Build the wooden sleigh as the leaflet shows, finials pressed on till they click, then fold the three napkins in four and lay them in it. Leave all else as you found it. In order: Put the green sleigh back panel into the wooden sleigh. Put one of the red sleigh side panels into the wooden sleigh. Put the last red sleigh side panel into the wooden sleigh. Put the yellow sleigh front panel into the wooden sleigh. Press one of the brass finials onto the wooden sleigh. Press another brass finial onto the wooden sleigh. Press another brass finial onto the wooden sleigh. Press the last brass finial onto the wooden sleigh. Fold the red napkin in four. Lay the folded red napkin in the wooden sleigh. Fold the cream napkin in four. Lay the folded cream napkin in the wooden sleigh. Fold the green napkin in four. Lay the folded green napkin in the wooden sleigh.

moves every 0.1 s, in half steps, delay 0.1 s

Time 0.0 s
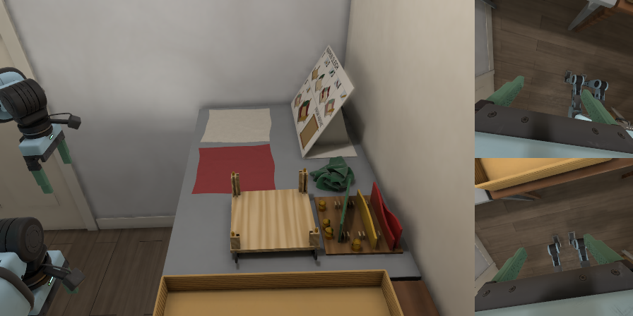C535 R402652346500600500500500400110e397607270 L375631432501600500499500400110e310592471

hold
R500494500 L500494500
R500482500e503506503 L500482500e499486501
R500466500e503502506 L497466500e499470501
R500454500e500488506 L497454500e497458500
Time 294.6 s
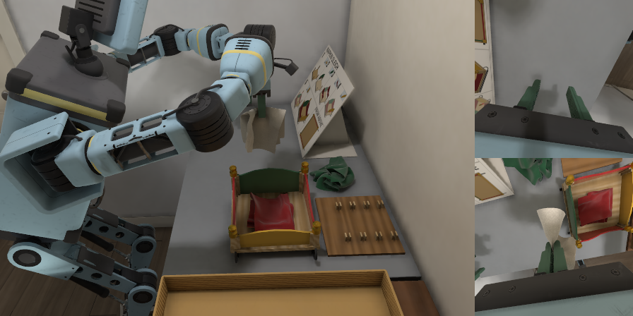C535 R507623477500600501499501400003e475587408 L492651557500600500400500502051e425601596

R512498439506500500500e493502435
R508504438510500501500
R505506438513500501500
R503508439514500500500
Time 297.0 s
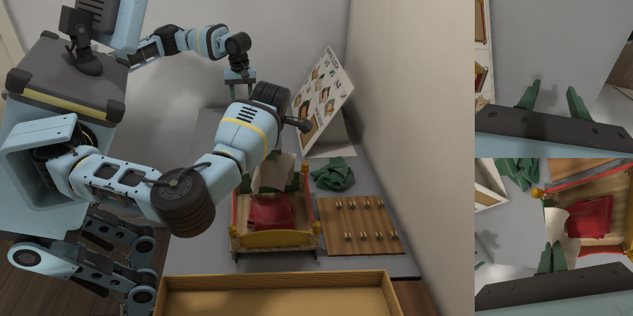C535 R509640451500593537498537407003e465606369 L492651557500600500400500502051e425601596

R499528507517500500500
R499530504516500498500
R500530500514500500500
R500526494511500500500
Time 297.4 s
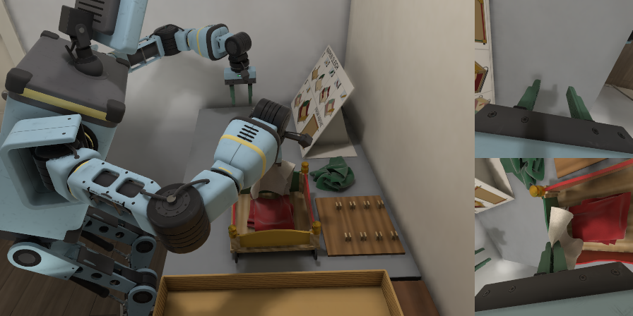C535 R509646452501588547499547412003e463611365 L492651557500600500400500502051e425601596

R500522486508500500500
R501518479
R500514475
R498514473
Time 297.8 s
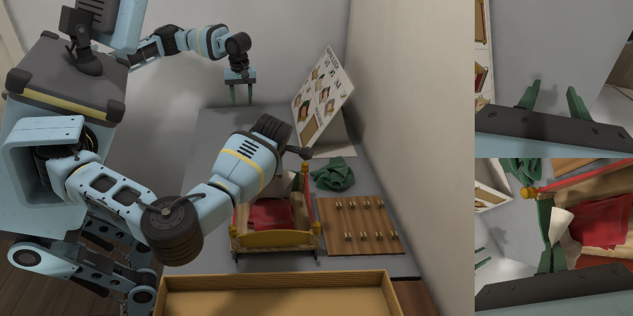C535 R509650448501586550499550414003e460614361 L492651557500600500400500502051e425601596

R500514472e486496480
R500516475
R500516475
R498516476
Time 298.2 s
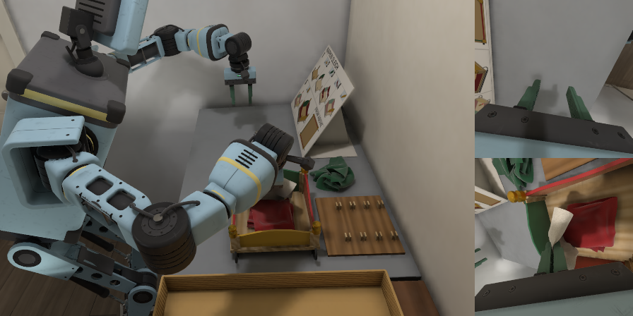C535 R509654443501586550499550414003e457614357 L492651557500600500400500502051e425601596

R500518475
R500518475
R498520476
R500520477
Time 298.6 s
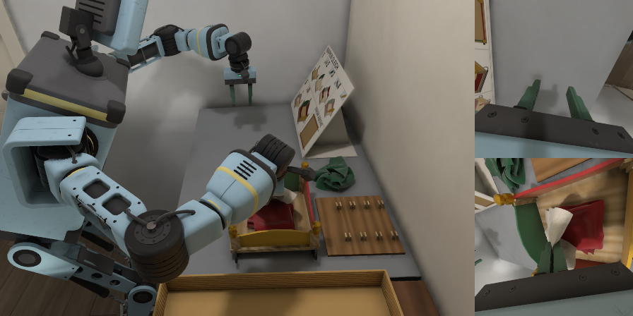C535 R509658437501586550499550414003e454615354 L492651557500600500400500502051e425601596

R500520477
R500520477
R500522477
R500522480
